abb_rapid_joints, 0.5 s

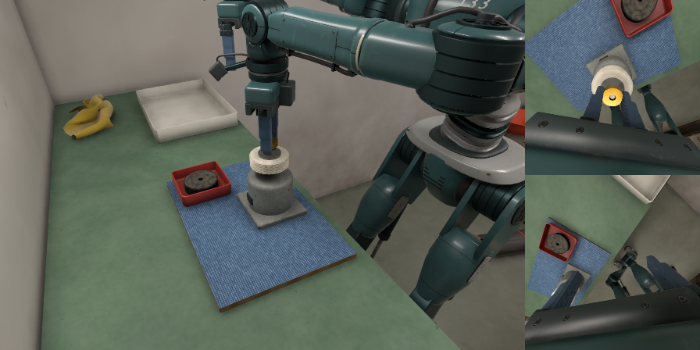R joints 111 61 -91 110 -74 103 -85, 406 -277 256, -1 0 -100, -70 -72 1, 110. L joints 96 8 -90 83 -84 92 -146, 454 -33 169, 0 0 -100, -66 -75 0, 29. Torso joints 402. Base. Camera 702 500 489, -33 -76 -56, -91 42 -3
T_ROB_R: MoveAbsJ [110.6,60.9,-91.4,109.8,-74.0,102.6,-85.3], vmax, fine, tool0;
T_ROB_R: g_MoveTo 110.0;
T_ROB_L: MoveAbsJ [95.5,8.1,-89.8,83.0,-84.5,91.6,-146.4], vmax, fine, tool0;
T_ROB_L: g_MoveTo 28.9;
Set_torso [401.8];
Set_base [0.0,0.0,0.0];

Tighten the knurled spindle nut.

T_ROB_L: MoveAbsJ [95.6,8.0,-89.9,82.7,-84.0,91.6,-140.1], vmax, fine, tool0;
T_ROB_L: g_MoveTo 40.9;
Set_base [-0.1,0.1,0.0];
